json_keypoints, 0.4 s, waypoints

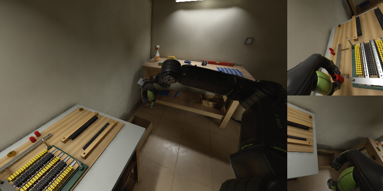R 467 -284 262, -1 0 -100, 100 0 -1, 30, tips 15 24 124, 24 69 125, 6 69 125, -10 40 66, -21 39 59. L 550 380 156, 0 0 -100, -91 41 0, 11, tips 14 -32 124, 24 -58 125, 6 -57 125, -10 -41 57, -22 -40 52. Base. Camera 100 -44 590, 73 -42 -54, -50 -87 0
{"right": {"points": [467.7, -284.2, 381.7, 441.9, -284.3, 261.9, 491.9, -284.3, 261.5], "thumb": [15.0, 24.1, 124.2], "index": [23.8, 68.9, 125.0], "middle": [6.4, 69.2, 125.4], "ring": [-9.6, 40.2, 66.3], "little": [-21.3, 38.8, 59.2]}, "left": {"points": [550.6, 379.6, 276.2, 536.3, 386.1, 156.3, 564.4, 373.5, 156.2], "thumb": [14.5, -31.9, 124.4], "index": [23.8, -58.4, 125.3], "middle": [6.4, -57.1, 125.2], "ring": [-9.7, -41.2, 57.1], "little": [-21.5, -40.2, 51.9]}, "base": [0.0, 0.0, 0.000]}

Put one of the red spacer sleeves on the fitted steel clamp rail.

{"right": {"points": [467.7, -283.9, 382.2, 441.9, -284.0, 262.4, 492.0, -284.1, 262.1], "thumb": [15.5, 24.6, 124.1], "index": [23.7, 69.0, 125.0], "middle": [6.4, 69.3, 125.3], "ring": [-9.7, 40.2, 66.5], "little": [-21.1, 38.7, 59.2]}, "left": {"points": [548.1, 363.4, 274.2, 538.5, 367.1, 154.3, 556.7, 358.8, 154.2], "thumb": [16.5, -40.9, 121.4], "index": [22.6, -52.5, 123.3], "middle": [6.4, -53.1, 123.1], "ring": [-10.7, -43.7, 55.3], "little": [-21.7, -41.7, 50.5]}}
